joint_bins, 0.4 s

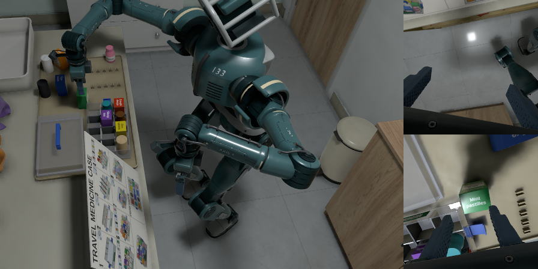R joints 93 63 -89 102 -88 93 -112, 453 -318 920, 0 1 -100, -47 -88 -1, 53. L joints 124 62 -106 116 111 -97 7, 381 269 1022, 0 0 -100, -72 -69 0, 110. Torso joints 326. Base. Camera 783 780 2008, -42 -48 -77, -82 57 9

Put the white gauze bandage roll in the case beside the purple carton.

123 146 132 84 123 129 75 123 128 128 128 128 128 128 128 255 128 128 128 128
